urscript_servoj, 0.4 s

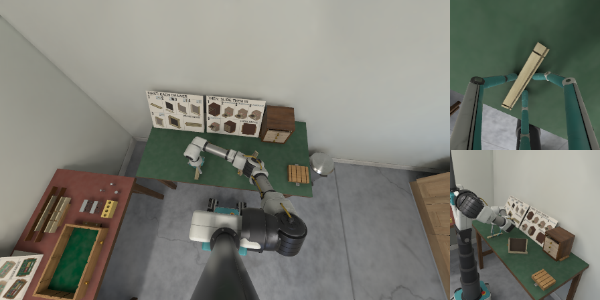R joints 50 -8 -79 69 -133 89 -16, 376 238 12, 0 0 -100, 0 -100 0, 40, tips 0 -27 199, 23 13 200, -23 14 199. Torso joints 480. Base. Camera 36 6 1181, 40 5 -92, 12 -99 0
servoj([0.8723, -0.1450, -1.3847, 1.1975, -2.3209, 1.5514, -0.2875])
rq_move(196)
set_thumb([0.000, -0.027, 0.199])
set_index([0.023, 0.013, 0.200])
set_middle([-0.023, 0.014, 0.199])
set_torso([0.480])
set_base([0.000, 0.000, 0.0000])

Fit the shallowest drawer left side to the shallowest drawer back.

rq_move(204)
set_thumb([0.000, -0.027, 0.200])
set_index([0.022, 0.012, 0.200])
set_middle([-0.017, 0.010, 0.199])
